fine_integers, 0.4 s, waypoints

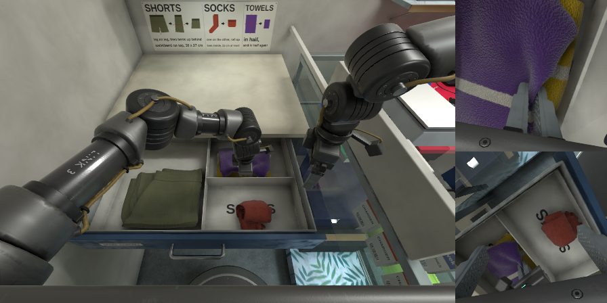R 410 -222 284, -1 0 -100, -93 36 1, 108. L 546 -69 64, 22 -7 -97, -98 -1 -22, 8. Base. Head 0 52. Camera 126 0 707, 62 0 -78, 0 -100 0
40986,-22236,28415,17723,-25863,-50,10791,54587,-6857,6404,-21363,21297,-3130,814,0,0,0,-5,9008

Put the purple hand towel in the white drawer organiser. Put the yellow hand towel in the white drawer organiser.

41011,-22159,28378,17723,-25862,-50,10791,54434,-6840,6216,-21457,21409,-2952,483,-101,0,1,-5,9004
